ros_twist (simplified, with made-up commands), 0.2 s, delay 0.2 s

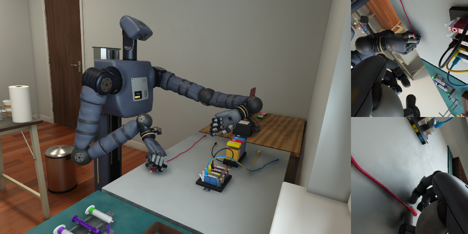R 353 -194 -2, 0 -37 -93, 100 -8 3, 6, tips 17 32 106, 18 62 108, 6 43 74, -10 40 66, -22 39 60. L 580 -95 186, 3 -97 -22, 90 -7 42, 5, tips 18 -32 106, 18 -62 108, 6 -44 74, -10 -41 66, -21 -39 60. Base. Camera 858 -922 469, -48 84 -25, 86 51 6

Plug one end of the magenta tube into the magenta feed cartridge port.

right_twist: {linear: {x: 0.000, y: 0.000, z: 0.000}, angular: {x: 0.00, y: 0.00, z: 0.00}}
right_gripper: {position: 0.000}
right_thumb: {thumb_x: -0.003, thumb_y: 0.021, thumb_z: 0.003}
right_index: {index_x: 0.001, index_y: -0.019, index_z: 0.002}
right_middle: {middle_x: 0.000, middle_y: 0.000, middle_z: 0.000}
right_ring: {ring_x: 0.000, ring_y: 0.000, ring_z: 0.000}
right_little: {little_x: 0.000, little_y: 0.000, little_z: 0.000}
left_twist: {linear: {x: 0.000, y: 0.000, z: 0.000}, angular: {x: 0.00, y: 0.00, z: 0.00}}
left_gripper: {position: 0.006}
left_thumb: {thumb_x: 0.000, thumb_y: 0.000, thumb_z: 0.000}
left_index: {index_x: 0.000, index_y: 0.000, index_z: 0.000}
left_middle: {middle_x: 0.000, middle_y: 0.000, middle_z: 0.000}
left_ring: {ring_x: 0.000, ring_y: 0.000, ring_z: 0.000}
left_little: {little_x: 0.000, little_y: 0.000, little_z: 0.000}
cmd_vel: {linear: {x: 0.000, y: 0.000}, angular: {z: 0.00}}
